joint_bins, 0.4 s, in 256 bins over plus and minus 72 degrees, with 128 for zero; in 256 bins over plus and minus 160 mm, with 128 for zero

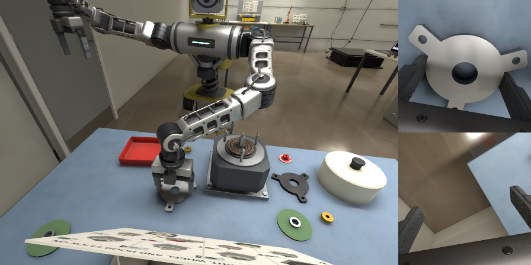R joints 132 80 -104 103 -76 115 -151, 350 -420 332, 0 0 -100, 7 100 0, 110. L joints 75 14 -94 56 83 -75 58, 551 99 13, 0 0 -100, -25 97 0, 91. Torso joints 398. Base. Camera 870 303 498, -76 -30 -57, -38 92 2

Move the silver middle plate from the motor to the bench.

128 128 128 128 128 128 128 255 128 128 128 127 128 128 127 255 128 128 128 128
